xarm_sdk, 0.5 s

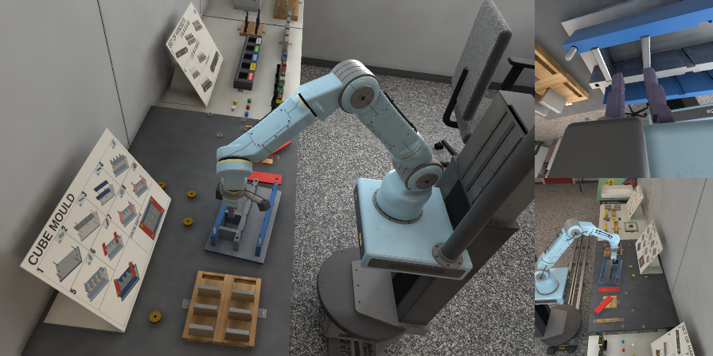R 587 195 103, 0 -1 -100, -13 -99 1, 22. Base. Camera 511 857 928, -1 -70 -71, -99 -8 10
arm.set_servo_cartesian([586.7, 195.4, 102.7, 179.6, -0.3, -7.3])
arm.set_gripper_position(265)
base.move(0.0, 0.0, 0.0)

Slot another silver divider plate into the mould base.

arm.set_servo_cartesian([599.2, 315.0, 111.8, 179.9, 0.1, -3.0])
